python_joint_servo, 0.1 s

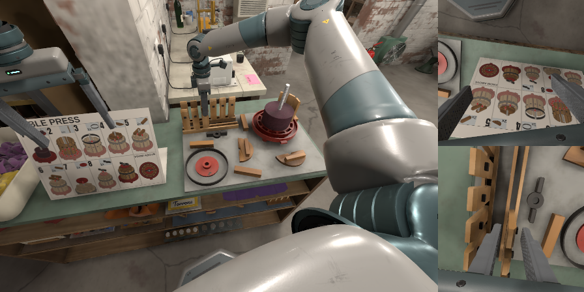R joints 108 31 -122 80 -70 70 148, 704 -245 138, 0 0 -100, -96 28 0, 33. L joints 112 35 -88 111 -68 97 -103, 520 144 334, 0 0 -100, 0 100 0, 128. Torso joints 668. Base. Camera 126 -34 609, 58 -28 -76, -44 -90 0
right.servo_j([1.877, 0.540, -2.137, 1.405, -1.229, 1.228, 2.582])
right.gripper.move(0.033)
left.servo_j([1.954, 0.619, -1.537, 1.937, -1.188, 1.694, -1.794])
left.gripper.move(0.128)
torso.move(0.668)
base.move(0.000, 0.000, 0.000)

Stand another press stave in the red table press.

right.servo_j([1.875, 0.540, -2.137, 1.403, -1.228, 1.228, 2.580])
right.gripper.move(0.000)
